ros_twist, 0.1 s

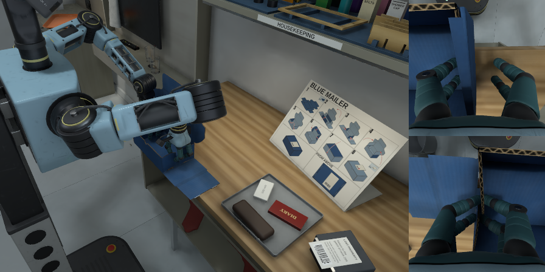R 409 -102 888, 1 -2 -100, -8 100 -2, 0, tips 18 2 127, 19 15 127, -19 7 125, -19 -7 124. L 407 124 875, 0 -2 -100, 3 100 -2, 58, tips 19 36 131, 19 -38 131, -19 -37 131, -19 36 131. Base. Camera -59 -806 1642, 51 61 -61, 79 -61 4

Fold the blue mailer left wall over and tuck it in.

right_twist: {linear: {x: 0.000, y: 0.000, z: 0.000}, angular: {x: 0.00, y: 0.00, z: 0.00}}
right_gripper: {position: 0.000}
right_thumb: {thumb_x: 0.000, thumb_y: 0.000, thumb_z: 0.000}
right_index: {index_x: 0.000, index_y: 0.000, index_z: 0.000}
right_middle: {middle_x: 0.000, middle_y: 0.000, middle_z: 0.000}
right_ring: {ring_x: 0.000, ring_y: 0.000, ring_z: 0.000}
left_twist: {linear: {x: -0.007, y: -0.004, z: 0.058}, angular: {x: 0.00, y: 0.00, z: 0.04}}
left_gripper: {position: 0.056}
left_thumb: {thumb_x: 0.000, thumb_y: 0.000, thumb_z: 0.000}
left_index: {index_x: 0.000, index_y: 0.000, index_z: 0.000}
left_middle: {middle_x: 0.000, middle_y: 0.000, middle_z: 0.000}
left_ring: {ring_x: 0.000, ring_y: 0.000, ring_z: 0.000}
cmd_vel: {linear: {x: 0.000, y: 0.000}, angular: {z: 0.00}}
